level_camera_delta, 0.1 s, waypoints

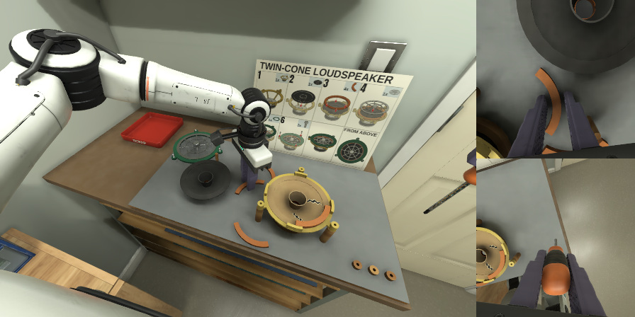R 367 185 178, 0 100 0, 72 0 -69, 29. L 31 451 348, 0 100 1, -44 -1 90, 26. Base. Head 15 45. Camera 477, 0 71 71, 100 0 0

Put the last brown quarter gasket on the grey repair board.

R500499500500500500491 L500497500500499500500 B500500500 E498500
